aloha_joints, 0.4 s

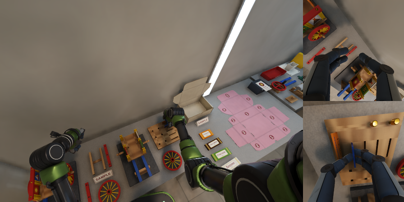R joints 2 12 72 14 -49 156, 588 -222 873, -6 -2 -100, -96 -28 6, 0, tips 0 -8 145, 12 8 147, -12 8 146. L joints 20 -16 138 29 -75 130, 443 298 1121, 32 14 -94, 84 -50 22, 26, tips 0 22 145, 12 -20 146, -12 -21 146. Torso joints 794. Base. Head -10 51. Camera 108 -13 1793, 61 -11 -78, -17 -98 0
[0.342, -0.279, 2.413, 0.504, -1.307, 2.273, 0.20, 0.000, 0.022, 0.145, 0.012, -0.020, 0.146, -0.012, -0.021, 0.146, 0.038, 0.211, 1.248, 0.248, -0.860, 2.716, 0.00, 0.000, -0.008, 0.145, 0.012, 0.008, 0.147, -0.012, 0.008, 0.146, 0.794, 0.000, 0.000, 0.000, -0.174, 0.897]

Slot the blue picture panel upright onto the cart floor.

[0.342, -0.279, 2.413, 0.504, -1.307, 2.273, 0.20, 0.000, 0.022, 0.145, 0.012, -0.021, 0.146, -0.012, -0.020, 0.146, 0.037, 0.200, 1.318, 0.237, -0.916, 2.734, 0.00, 0.000, 0.004, 0.140, 0.012, -0.003, 0.142, -0.012, 0.000, 0.142, 0.794, 0.000, 0.000, 0.000, -0.174, 0.897]
